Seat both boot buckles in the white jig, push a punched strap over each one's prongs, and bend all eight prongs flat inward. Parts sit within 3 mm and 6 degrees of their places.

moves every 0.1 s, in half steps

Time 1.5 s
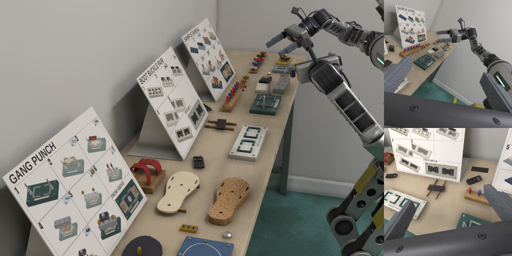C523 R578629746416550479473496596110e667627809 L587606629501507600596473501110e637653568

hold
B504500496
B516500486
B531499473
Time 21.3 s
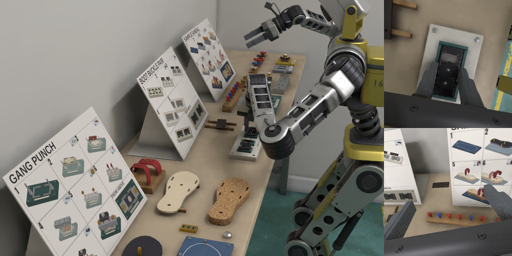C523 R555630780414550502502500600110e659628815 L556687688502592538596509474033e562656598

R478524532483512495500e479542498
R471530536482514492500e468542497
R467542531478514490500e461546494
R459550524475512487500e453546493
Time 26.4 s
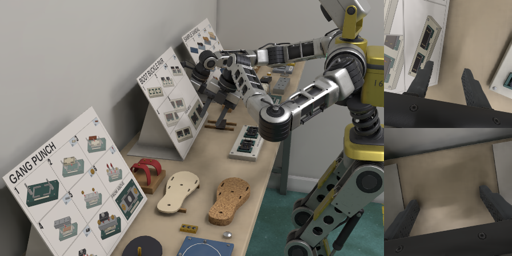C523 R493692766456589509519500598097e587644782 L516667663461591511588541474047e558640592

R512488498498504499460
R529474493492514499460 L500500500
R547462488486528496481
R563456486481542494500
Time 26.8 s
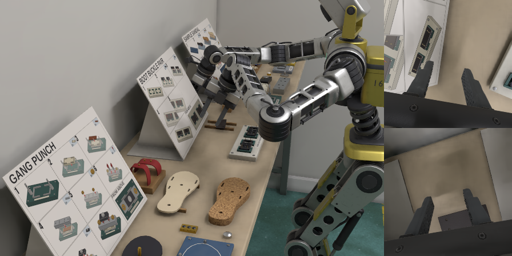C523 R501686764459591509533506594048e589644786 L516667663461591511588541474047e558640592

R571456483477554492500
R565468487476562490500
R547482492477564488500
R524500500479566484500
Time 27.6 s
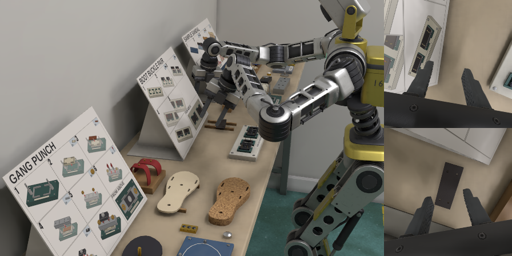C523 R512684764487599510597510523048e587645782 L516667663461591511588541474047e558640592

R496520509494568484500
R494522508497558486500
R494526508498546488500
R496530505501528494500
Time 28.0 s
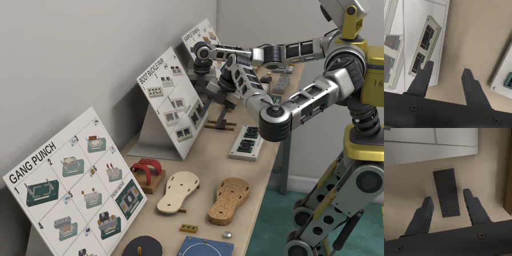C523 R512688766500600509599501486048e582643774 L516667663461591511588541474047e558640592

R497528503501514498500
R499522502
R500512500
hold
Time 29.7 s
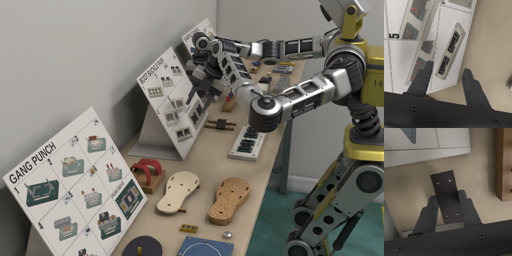C523 R511677766502600510598500480033e580638773 L504657667460591511587542474047e552636600

R514434469498500506500e504478517 L482486505
R526452450497500507500e513484530 L493494501
R537470429497500512500e516492533
R546488409494502515500e518494534
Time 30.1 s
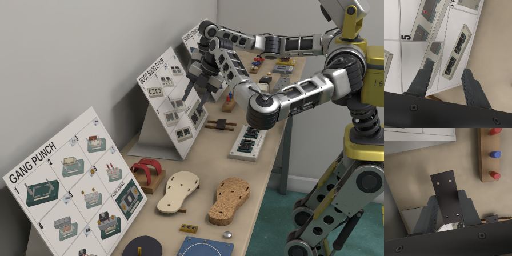C523 R516666756495600508598507480033e582634779 L501655667459590512587543474047e551635601

R552498396492502514500e517484531
R555502393492502514500e509470524
R557502394493502512500e498482504
R559502395495502507500e487490484
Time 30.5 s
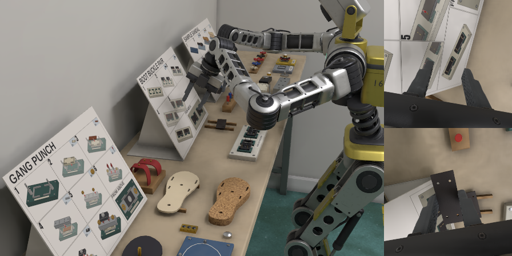C523 R528665734484599504596516477033e583630783 L502655667459590512587543474047e551635601

R560502393498502499500e476480466
R559500395501502492500e470466454
R561502395504502486500e465456439
R562502396505502485500e465460426
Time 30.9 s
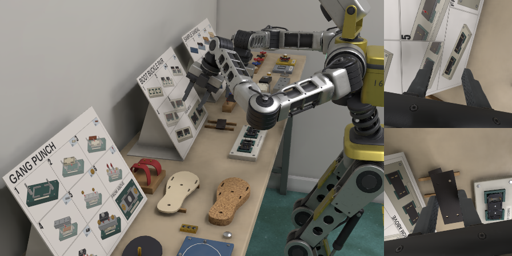C523 R541666711488599505596513476033e577624773 L502655667459590512587543474047e551635601

R561504400505502483500e468466423
R555510408505502485500e475474422 Le500502500
R545522426504504486500e484492436
R535540445502502490500
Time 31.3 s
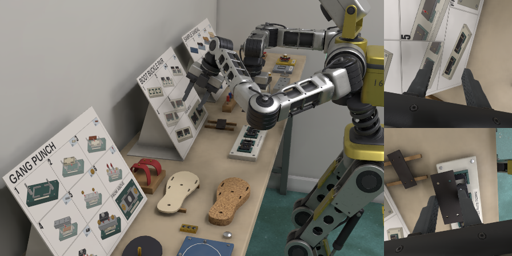C523 R553668692499600509597503474033e572619757 L502655667459590512587543475047e551635601

R521552466501500494500
R509558484
R502552496
R500538500
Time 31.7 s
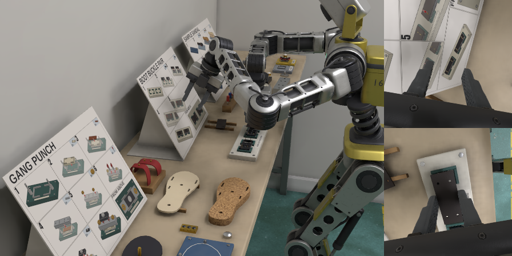C523 R556680688502599510597500474033e571625752 L502655667459590512587543474047e551635601

R500520500
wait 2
R500500500
hold
R500502500
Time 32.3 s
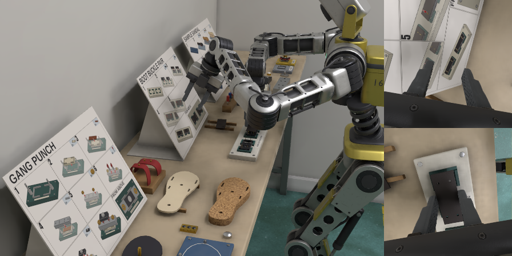C523 R556682688502600510597500474033e572626752 L502655667459590512587543474047e551635601

R499506502500502500500
R499508502
R500510500
R500510500
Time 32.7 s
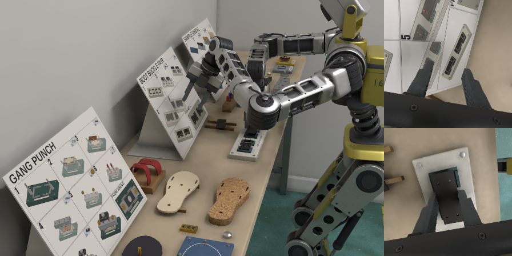C523 R556684688502600510596500473033e572627753 L502655667459590512587543474047e551635601

R500510500
R500510500
R500510500
R500506500
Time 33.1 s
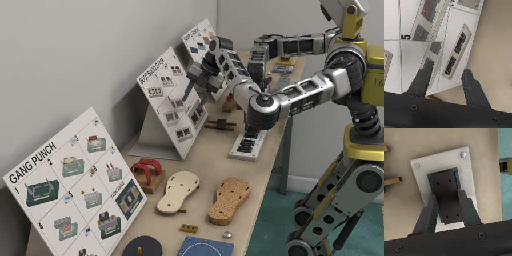C523 R556686688502600510596500474033e572628752 L502655667459590512587543474047e551635601

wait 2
R500504500501500498511
hold
R500502500500500500500
hold
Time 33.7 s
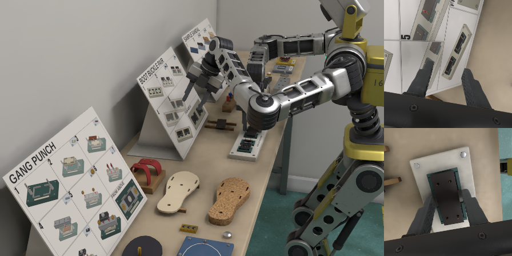C523 R556686688503599510596500474044e572629752 L501655667459590512587543474047e551635601

R500496500
R500492500
R499480502 L504502506501500498500
R500464504 L510508517502500494500
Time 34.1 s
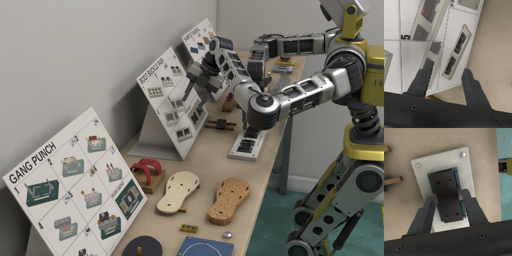C523 R556684688503599510596500474044e572628753 L502655668459591512587542475047e551635601

R501454518498500504500 L522516534507498490500
R501448538499500508500 L535526554513498484500
R502452562498500514503 L548534575518496477500
R501458583497498518500e526470592 L557542590521496472500
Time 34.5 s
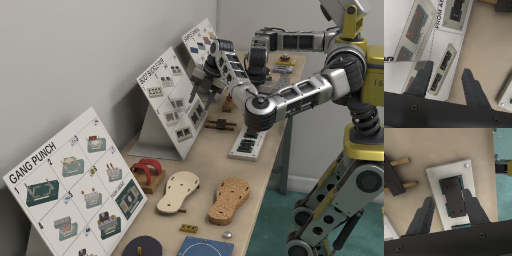C523 R556674695496600509596506474047e573622761 L509660678469593519592534480047e549639607

R500466600495498522500e541476612 L564546600523496466500
R502470610494498524500e557484616 L566544600524496465500
R503472613495500522500e570486615 L562540592521496466500
R505472615498500519500 L556536583518498469500
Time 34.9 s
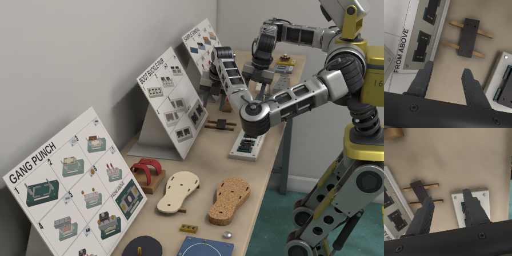C523 R556668715481598504595519474047e584618786 L520668697489594533598516486047e548647618

R505472615501500518500 L542528564516498474500
R505472615504500515500 L527520542512500483500
R505472613506500511500 L515510522507500490500
R507472614507500509500 L508504508
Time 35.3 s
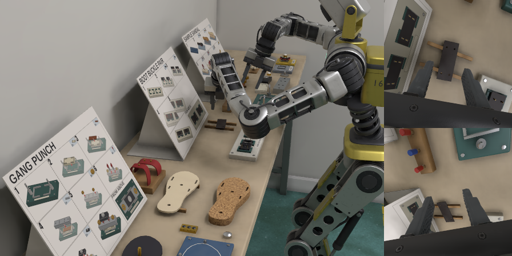C523 R557662740469595505592531475047e604617805 L528674709504591542599501488047e549652624

R507474610508502508500
R506476596506502507500
R503482573504502506500
R502488551503500503500
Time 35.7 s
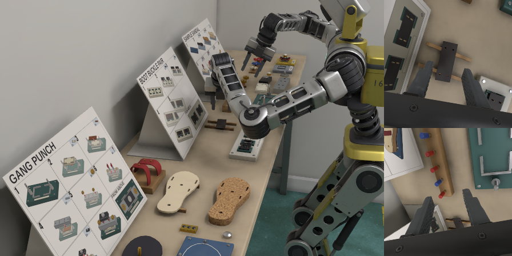C523 R558656763463592509589538475047e623617814 L529674710505590542599500488047e549652624

R501494529504500502500
R500498511
hold
hold
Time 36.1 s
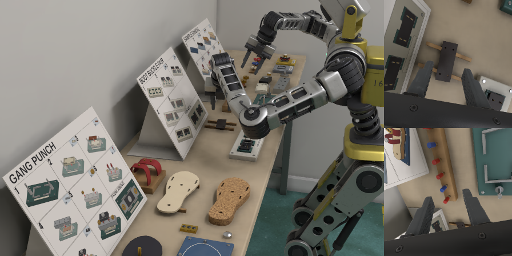C523 R558655767462592510589539476047e626617815 L529674710505590542599500488047e549652624

L500512504
L500528509
L502548516
L504558521
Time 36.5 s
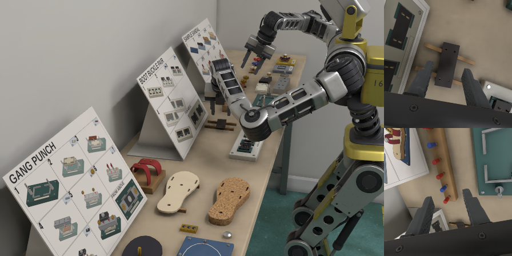C523 R558655767462592511589539476047e626617814 L529681712505590542599500488047e550654625

L505556519502500501500
L501542513
L501526507
L501512503
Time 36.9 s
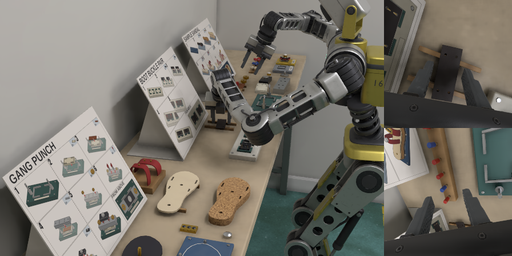C523 R558655767462592511589539476047e626617814 L530689715505590543599500488047e552658626

hold
L500502500
hold
hold
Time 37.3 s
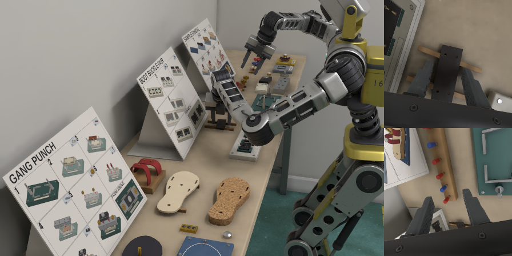C523 R558655767462592510589539476047e626617814 L530690715505590543599500488047e552658626

L500498500500500500460
L500498500500500500460
L500500500500500500465
hold
L500500500
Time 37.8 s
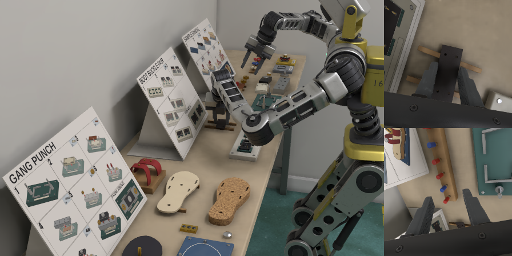C523 R558655767462592510589539476047e626617814 L530690715505590543599500488033e552658626

L500494500
L499486497
L499470497
L501456494
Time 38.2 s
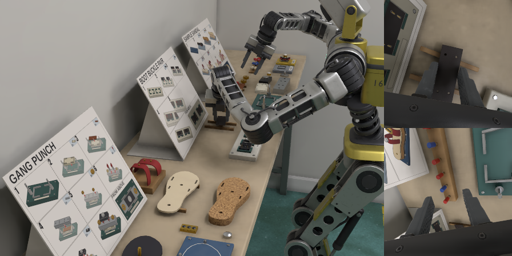C523 R558655767462592510589539476047e626617814 L529685714505590543599500488033e551657626

L505446485
L508446471500502500500e495486482
L514456447500504500500
L524470423498506499500
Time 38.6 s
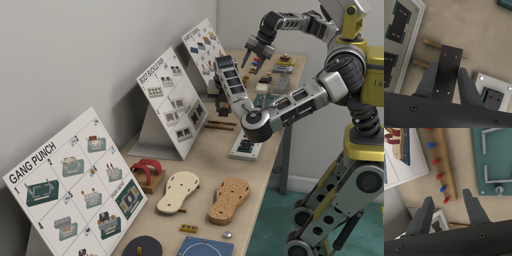C523 R558655767462592510589539476047e626617814 L531676708505590543599501487033e550654621

L531486404498508499500
L534496391498510499500
L535502384499510497500
L537502385501510498500
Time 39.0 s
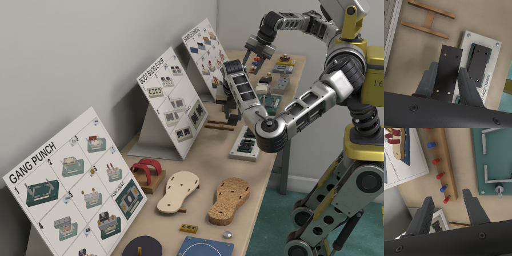C523 R558655767462592510589539476047e626617814 L539674683508590542598500480033e558652601

L535504389500508500500
L533506394498508499500
L527512412499508497500
L522520433499506497500
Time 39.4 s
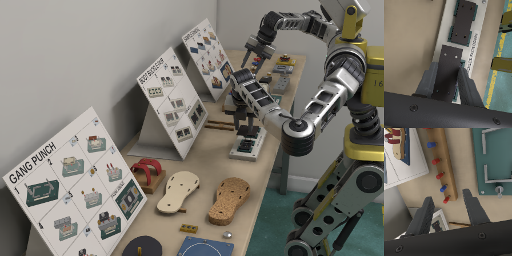C523 R558655767462592510589539476047e626617814 L546675662511590542597500475033e572645580

L514528458
L507530479500502500500
L501524492
L501516498
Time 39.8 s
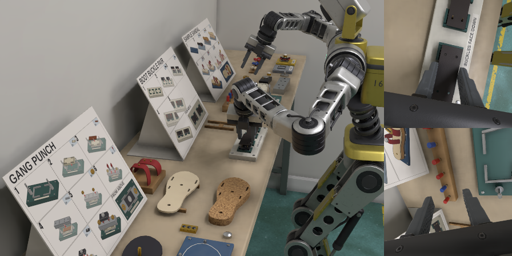C523 R558655767462592510589539476047e626617814 L547680658512590541596500473033e578642574

L500508500
hold
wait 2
L500502504
L501504507
